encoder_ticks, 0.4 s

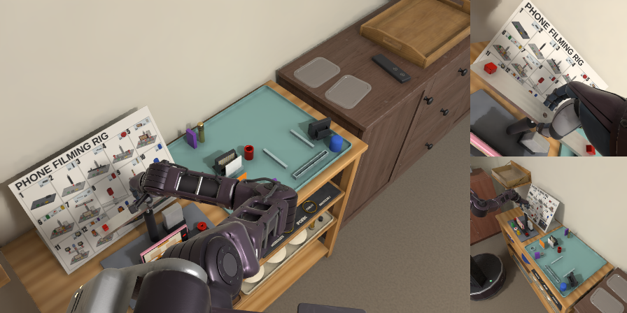R joints -36 48 32 102 32 -56 39, 303 -534 197, -2 -1 -100, 74 -67 0, 29, tips 12 18 104, 20 59 105, 5 60 105, -9 36 47, -18 35 43. Torso joints 831. Base. Camera -18 132 1184, 8 -65 -76, -99 -12 -1
1638,2596,2407,3212,2410,1406,2495,29,12,18,104,20,59,105,5,60,105,-9,36,47,-18,35,43,831,0,0,2048

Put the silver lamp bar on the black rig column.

1656,2585,2391,3213,2374,1389,2521,14,15,36,99,19,50,103,5,51,103,-9,36,46,-18,35,43,831,0,0,2048
